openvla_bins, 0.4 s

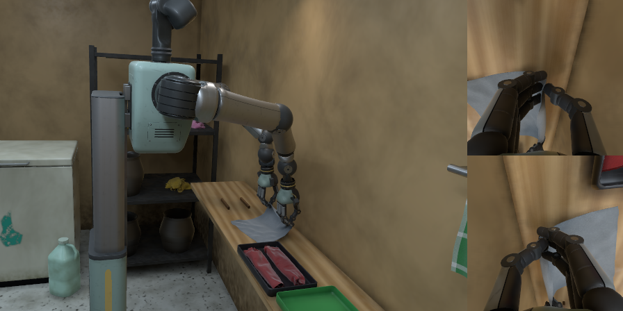R 227 268 1619, 7 96 27, -95 15 -27, 0, tips 0 -5 144, 23 -4 144, 0 10 149, -23 -1 144. L 164 217 1819, 8 96 26, 95 -15 27, 0, tips 0 6 143, 23 -6 144, 0 -11 147, -23 -8 146. Base. Camera 691, 6 -97 -23

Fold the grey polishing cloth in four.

128 127 128 134 156 138 0 128 128 128 128 128 128 128 128 128 128 128 128 127 127 127 128 126 128 0 128 128 128 128 128 128 128 128 128 128 128 128 128 128 128
